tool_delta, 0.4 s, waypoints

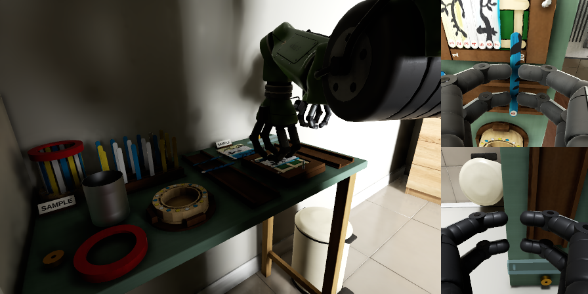R 322 210 776, 0 100 -1, -83 0 -55, 12, tips 18 -14 131, 18 14 130, -18 14 131, -18 -14 130. L 121 214 520, -4 100 4, 55 6 -83, 6, tips 18 11 130, 18 -11 130, -18 -11 131, -18 11 131. Base. Camera 280, -1 33 95, 100 4 0

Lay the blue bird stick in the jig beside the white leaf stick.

R500500500500500500499t500501499i500499500m500500500r500501500 L578494503507501501494t500498499i500504498m500505498r500495497 B500500500
